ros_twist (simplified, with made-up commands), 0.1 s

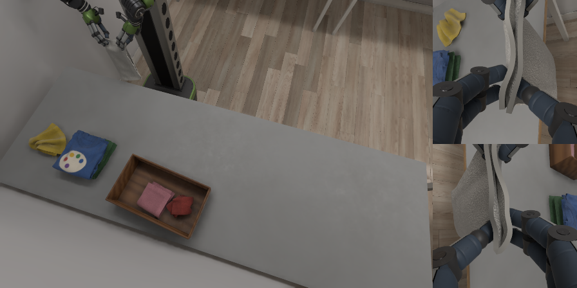R 241 -46 1037, 51 53 -68, 80 0 61, 3, tips 0 -13 147, 12 7 148, -12 8 148. L 241 48 1037, 51 -53 -68, -80 0 -60, 3, tips 0 13 147, 12 -6 147, -12 -8 147. Base. Camera 894 734 1835, -33 -9 -94, -28 96 1

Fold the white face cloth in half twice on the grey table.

right_twist: {linear: {x: 0.000, y: 0.001, z: -0.011}, angular: {x: 0.00, y: 0.00, z: 0.00}}
right_gripper: {position: 0.000}
right_thumb: {thumb_x: 0.000, thumb_y: 0.000, thumb_z: 0.000}
right_index: {index_x: 0.000, index_y: 0.000, index_z: 0.000}
right_middle: {middle_x: 0.000, middle_y: 0.000, middle_z: 0.000}
left_twist: {linear: {x: 0.004, y: 0.001, z: -0.011}, angular: {x: 0.00, y: 0.00, z: 0.00}}
left_gripper: {position: 0.000}
left_thumb: {thumb_x: 0.000, thumb_y: 0.000, thumb_z: 0.000}
left_index: {index_x: 0.000, index_y: 0.000, index_z: 0.000}
left_middle: {middle_x: 0.000, middle_y: 0.000, middle_z: 0.000}
cmd_vel: {linear: {x: 0.000, y: 0.000}, angular: {z: 0.00}}
